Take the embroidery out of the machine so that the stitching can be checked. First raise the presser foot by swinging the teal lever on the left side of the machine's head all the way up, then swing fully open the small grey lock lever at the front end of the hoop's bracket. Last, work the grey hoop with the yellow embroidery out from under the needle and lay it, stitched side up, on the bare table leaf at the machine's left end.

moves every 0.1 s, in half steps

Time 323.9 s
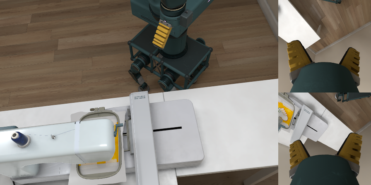C560 R512639382500600500564500577087e482572458 L609641441500600500564500577087e594576523

hold
hold
R496500498498500500500
R490500492496498500500
R484498488492496502500
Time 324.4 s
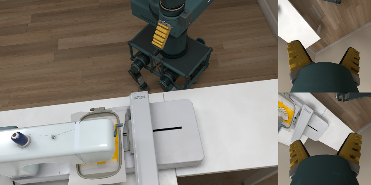C560 R511639381500600498564501577087e481572459 L609641441500600500564500577087e594576523

R480498482490496502500e486504504
R474498478488494502500e480506504
R466498474484492502500e480504506
R462498471482492502500e478504508
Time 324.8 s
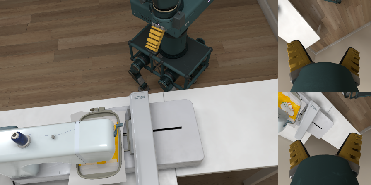C560 R505639376499599489560510579087e478573459 L609641441500600500564500577087e594576523

R458498469482490502500e476508506
R452500465480490504500e472510504
R451504461478488504500e470510504
R449506461478486504500e468512502
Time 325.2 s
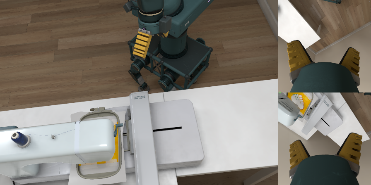C560 R495639368498597474553523582087e472575460 L609641441500600500564500577087e594576523

R447510461480486506500e464516497
R445514459480484508500e462518493
R445520459480484508500e462520491
R449526459482482508500e462522489
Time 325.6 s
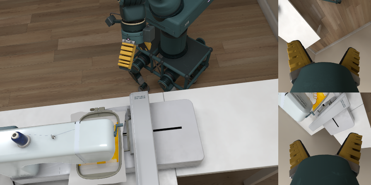C560 R483642359498592460542537583087e464579459 L609641441500600500564500577087e594576523

R453532461484482508500e462524485
R457538463484480508500e464526483
R462542465486480510500e466526482
R468546468488480510500e470526478
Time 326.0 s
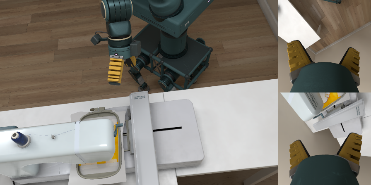C560 R473650351499587450526549583087e456585455 L609641441500600500564500577087e594576523

R474548470490480508500e472524476
R480550474490480508500e476524476
R486548478492480510500e480522476
R490548480494482508500
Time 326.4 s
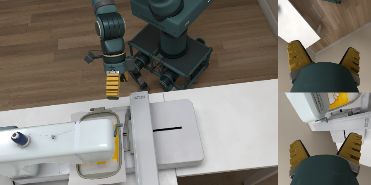C560 R469662345502583444510555583087e451590449 L609641441500600500564500577087e594576523

R492544482494484508500
R496538486496486506500
R498532490498486506500
R500528492498488504500
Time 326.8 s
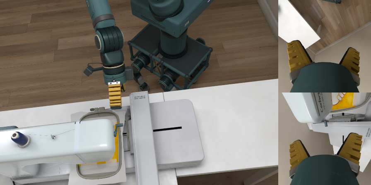C560 R468670342504581442497558581087e448595444 L609641441500600500564500577087e594576523

R500522496498492502500
R500514498498496502500
Re508496496
hold
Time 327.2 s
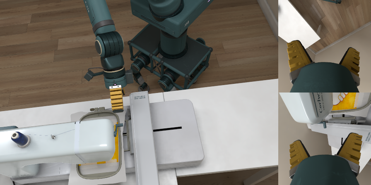C560 R468674341505581441493559580087e448596443 L609641441500600500564500577087e594576523

hold
hold
R502514488498500500460
R502530478498500500460
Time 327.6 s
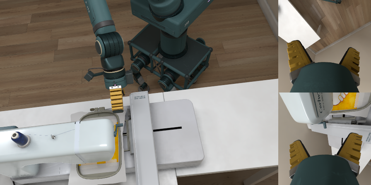C560 R468675340505580441493559580087e448596441 L609641441500600500564500577087e594576523

R502536474496500500460
R502536474
R504532474496500500460
R502532474496500500480
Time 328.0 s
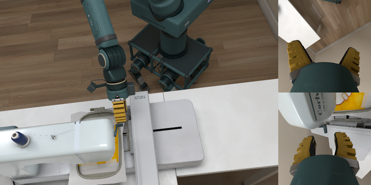C560 R469683334506579439493561579049e448600434 L609641441500600500564500577087e594576523

R502534474496500500500
R502534474494500500500
R502520480
R502502484498500500500
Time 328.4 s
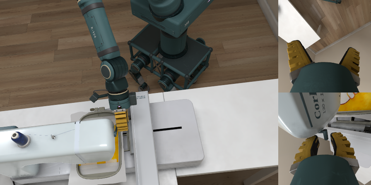C560 R469689329506577436493564577032e448605428 L609641441500600500564500577087e594576523

R500482492
R500470498
R500462498
R500458492
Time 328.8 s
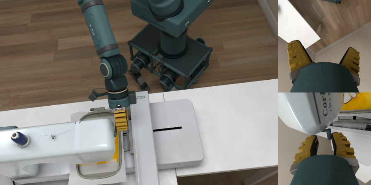C560 R469685329506577437493563577036e448604429 L609641441500600500564500577087e594576523

R500462484
R502472478
R502486478496498500505
R500498492
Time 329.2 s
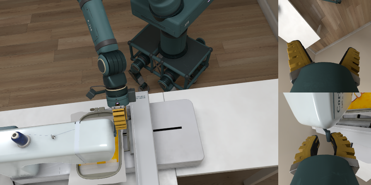C560 R469679326506577436493564576032e448603430 L609641441500600500564500577087e594576523

hold
hold
hold
hold
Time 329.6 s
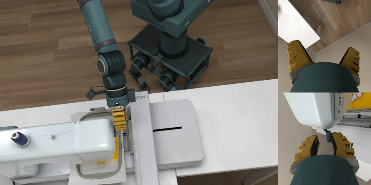C560 R469679326506576436493564576033e448603431 L609641441500600500564500577087e594576523

hold
R498490522
R495484542502500500500
R495494554
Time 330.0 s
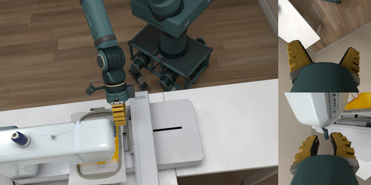C560 R469677331506577436493564576032e448600435 L609641441500600500564500577087e594576523

R495510554
R495536552e534464514
R493554548502500500500e550464493
R495546536e540478487
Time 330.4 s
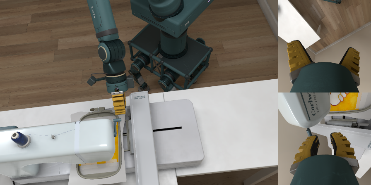C560 R468683342506577436493564577032e456592437 L609641441500600500564500577087e594576523

R498536528502500500500e502500496
R498532524e462524509
R496528522e446534517
R498526520e450534517
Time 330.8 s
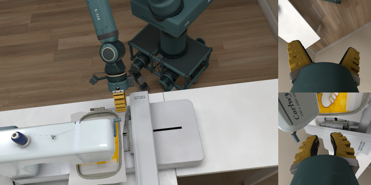C560 R467690348506578437493563577032e451595439 L609641441500600500564500577087e594576523

R500536526502500500500e444542517
R495556542e418572527
R491572554e408592535
R491574556500500500500e422590535
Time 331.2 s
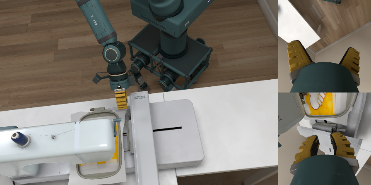C560 R466702356506578438493562578032e435609445 L609641441500600500564500577087e594576523

R495570552e440580529
R497552538e460558523
R498536526502500500500e478538514
R498518514
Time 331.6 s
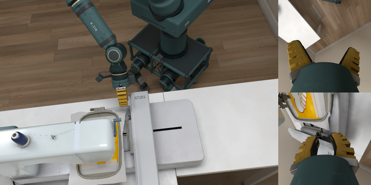C560 R465714365506578438493562578032e425623450 L609641441500600500564500577087e594576523

R500504504
hold
hold
R502516490
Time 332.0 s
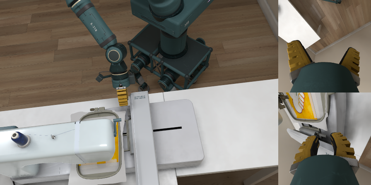C560 R465715365506579439493562578032e425624450 L609641441500600500564500577087e594576523

R504530482
R504530478
R504520480
R504510482
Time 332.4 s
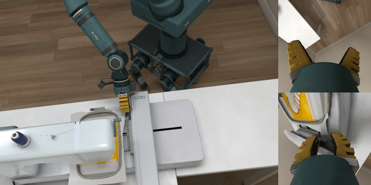C560 R466721361506579439493562578032e423631446 L609641441500600500564500577087e594576523

R502504482
R500500482
R502496482
R502488484
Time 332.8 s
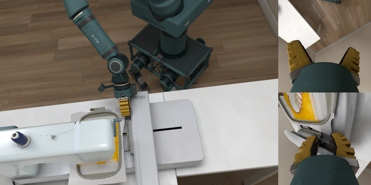C560 R467720357506579439493561579033e424631442 L609641441500600500564500577087e594576523

R502478486
R502474484
R502474484
R502478482
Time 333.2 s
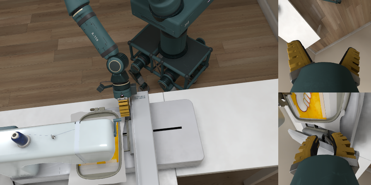C560 R467715354506579439493562578032e427626441 L609641441500600500564500577087e594576523

R502480482
R502484480
R500486482
R500492490
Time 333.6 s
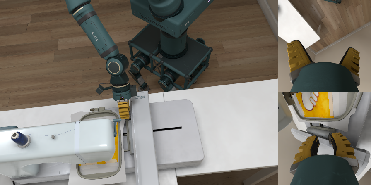C560 R467712350506579439493562578032e430622438 L609641441500600500564500577087e594576523

hold
hold
hold
R480498510502500500516
R462496517504498500500e514464512
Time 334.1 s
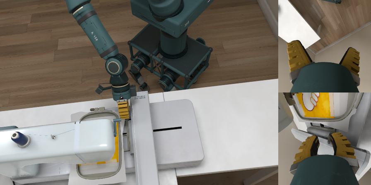C560 R466711351506579439493561579032e431620439 L609641441500600500564500577087e594576523

R460498517510498502500
R470504514514500502500
R476508510516500500500
R474506510518500500500e565448463
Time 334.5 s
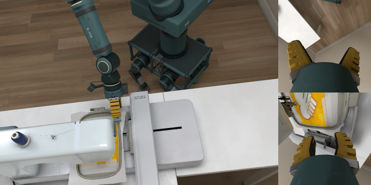C560 R458712354506584447492554584050e439609435 L609641441500600500564500577087e594576523

R472502508516502504500e546466473
R474502508514502504500e514490490
R476506510514500500500e484512508
R474508510516500500500
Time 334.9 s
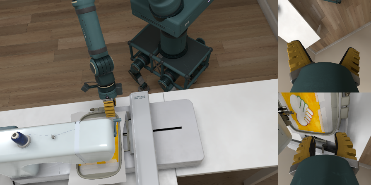C560 R452713356504590456492544589050e444606433 L609641441500600500564500577087e594576523

R476508510516500500500
R464510513522500502500
R450514519530500504500
R448514519532500502500
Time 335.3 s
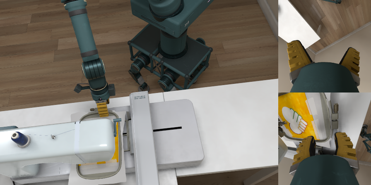C560 R444715359502596472491528596050e436613436 L609641441500600500564500577087e594576523

R456510515526500502500
R474506510516500502500
hold
R498500500502500500500
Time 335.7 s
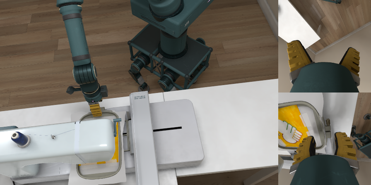C560 R438717361502599485491515598050e434617436 L609641441500600500564500577087e594576523

R500500500
hold
R500502500
R500512500
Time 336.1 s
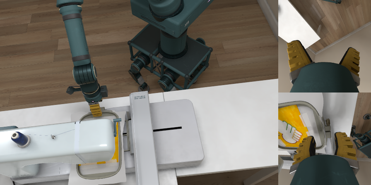C560 R438717361502599485491515598050e434617436 L609641441500600500564500577087e594576523

R498524500
R498532500
R500536502
R500534502
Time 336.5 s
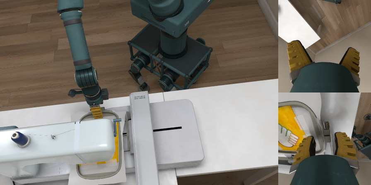C560 R438723361502599485491515598050e433621434 L609641441500600500564500577087e594576523

R498528502
R500516500
hold
R502504500
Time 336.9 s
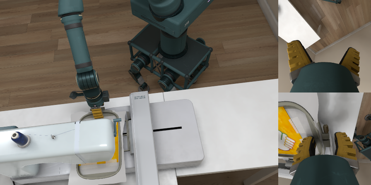C560 R438727361502599485491515598050e432624433 L609641441500600500564500577087e594576523

hold
R500504500500500500460
R500504502502500500460
R500504502502500500460
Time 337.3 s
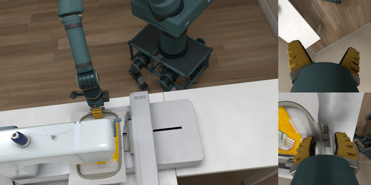C560 R438727361501599485491515598049e432624433 L609641441500600500564500577087e594576523

hold
R500508504504500500464
hold
hold
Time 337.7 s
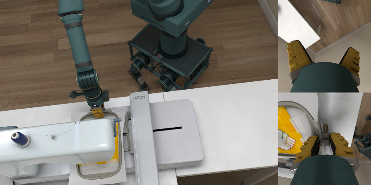C560 R438726361501599485491515598024e432623433 L609641441500600500564500577087e594576523

hold
R500510500
hold
hold
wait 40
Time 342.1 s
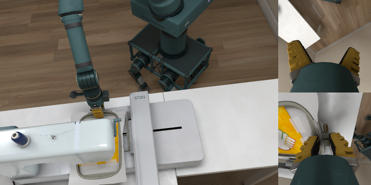C560 R438726361501599485491515598024e432623433 L609641441500600500564500577087e594576523

R500504512
R498500526
R495498546
R493498560
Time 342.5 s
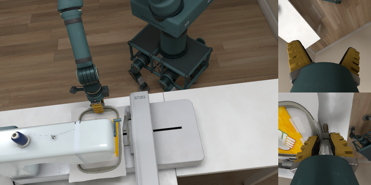C560 R437726369501599486491514599023e432620436 L609641441500600500564500577087e594576523

R493498566e501464536
R493500566e504464534
R493500570
R493498568
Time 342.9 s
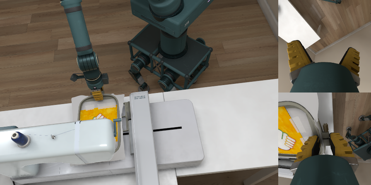C560 R436726384501599486491514599023e432613444 L609641441500600500564500577087e594576523

R493500568
R493500566
R493500568
R493500566
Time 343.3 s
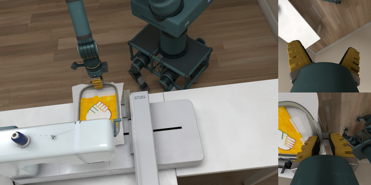C560 R434726399501599486491514599023e433607451 L609641441500600500564500577087e594576523

R491498558
R489498544
R484494534
R480490524498500500500
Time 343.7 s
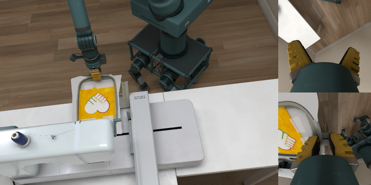C560 R431725408501599486491514599023e434604458 L609641441500600500564500577087e594576523

R484482514496500500500
R492476506492500500500
R496482502
hold
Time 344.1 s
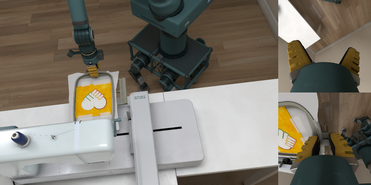C560 R429721409501598483491517598023e435602464 L609641441500600500564500577087e594576523

R500500498498500498500
hold
hold
hold
hold
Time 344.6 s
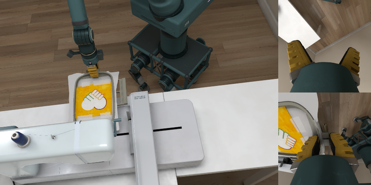C560 R429721409502598482491518598023e434603464 L609641441500600500564500577087e594576523

hold
hold
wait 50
R502476500
R504452500
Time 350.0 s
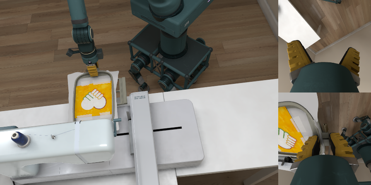C560 R430718409501598482491518598023e435601465 L609641441500600500564500577087e594576523

R506440502
R512438502e532464532
R524448500498496498500
R540462501500490500500
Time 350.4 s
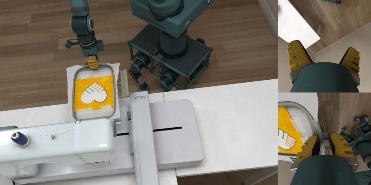C560 R434705409502598482489518598023e441594472 L609641441500600500564500577087e594576523

R560478503500486500500
R578492503498482498500
R594498499498478498500
R600498495500480500500
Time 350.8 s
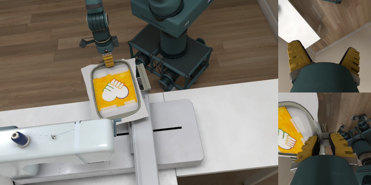C560 R452703409504598483475518595023e449587468 L609641441500600500564500577087e594576523

R602498483500486498500
R602500473
R599500463498498498500
R597500459
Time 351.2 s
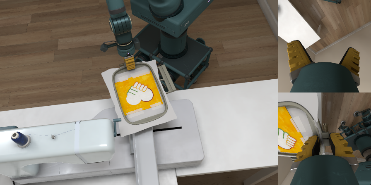C560 R474703403505598483471517594023e463581453 L609641441500600500564500577087e594576523

R582500465
R564500475e539496465
R558500479e520502474
R562502481498502498500e510506474
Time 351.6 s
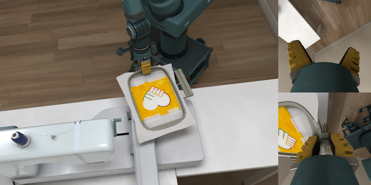C560 R489703398505598483471518594023e474580442 L609641441500600500564500577087e594576523

R566502481498504500500e496512474
R572502483500504500500e480522470
R580504483500506498500e473532462
R596504483498506498500e475542446
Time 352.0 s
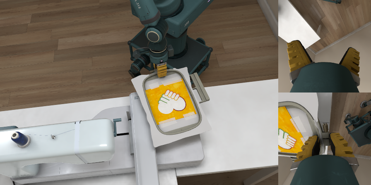C560 R506704394504599483474517595023e470585435 L609641441500600500564500577087e594576523

R604504481498508498500e483550432
R604504481498508498500e495556424
R606506483498506498500e509560418
R606508485498506498500e525562416
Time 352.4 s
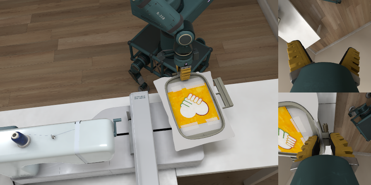C560 R529706390503598483480518596023e469597418 L609641441500600500564500577087e594576523

R604512487498506498500e539562421
R606518489500506498500e553566421
R604522491500506500500e559574423
R600526491498506500500e551594427
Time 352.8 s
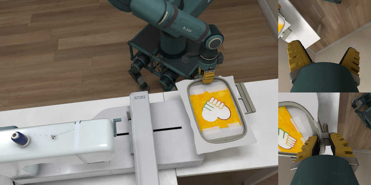C560 R552710387502599483485517597023e479612400 L609641441500600500564500577087e594576523

R602530495498506498500e549620427
R602532495498506498500e557620437
R594538495498506498500e565612453
R584548499498506498500e564600467
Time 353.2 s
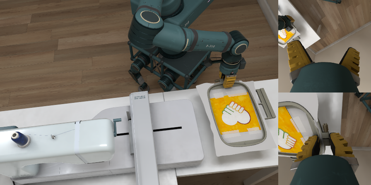C560 R573719386501599483490517598023e492638386 L609641441500600500564500577087e594576523

R568558499
R550568499500502500500
R532570500502500498500
R522568502502500498500
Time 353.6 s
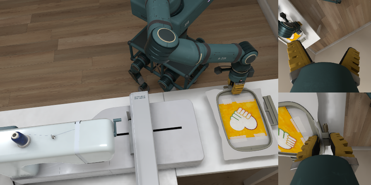C560 R583734387501599485491515598023e504654383 L609641441500600500564500577087e594576523

R512554500502500500500
R506538500502500500500
R502526500502500498500
R500524500
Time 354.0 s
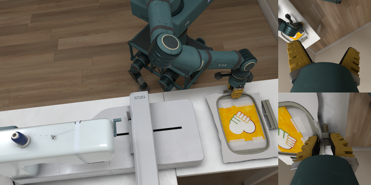C560 R585742387501599487491513599023e507661383 L609641441500600500564500577087e594576523

R500522500502500500500
R500522500502500500500
R500516500502500500500
hold
